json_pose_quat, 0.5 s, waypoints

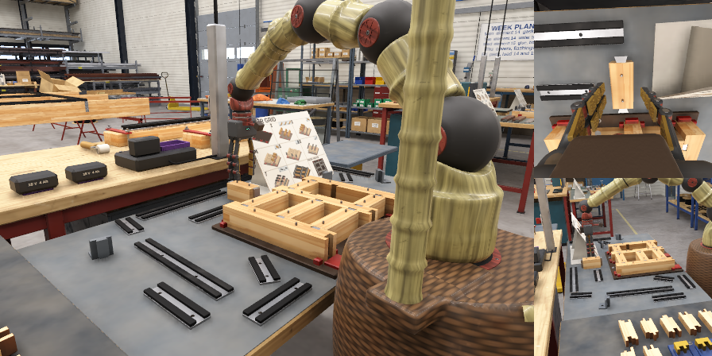R 785 -63 104, 0 0 -100, 23 -97 0, 68. Base. Camera -278 592 436, 78 -56 -27, -58 -82 0
{"arm": {"position": [0.785, -0.063, 0.104], "rotation": [0.001, 0.993, 0.114, -0.001], "gripper": 0.068}, "base": [0.000, 0.000, 0.000]}

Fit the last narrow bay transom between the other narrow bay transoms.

{"arm": {"position": [0.784, -0.062, 0.054], "rotation": [0.002, 0.993, 0.114, -0.001]}}
